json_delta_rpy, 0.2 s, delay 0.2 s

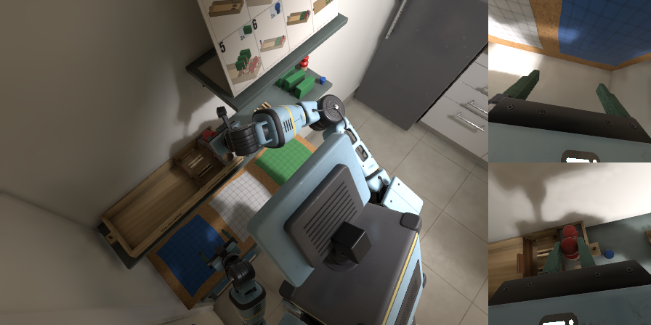R 628 -127 1191, 69 -15 -70, -22 -98 0, 29. L 501 140 856, 80 -17 -57, 20 98 -1, 110. Base. Camera 253 212 1978, 27 -35 -90, -84 -54 -4

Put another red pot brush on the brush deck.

{"right": {"grip": 0.22}}
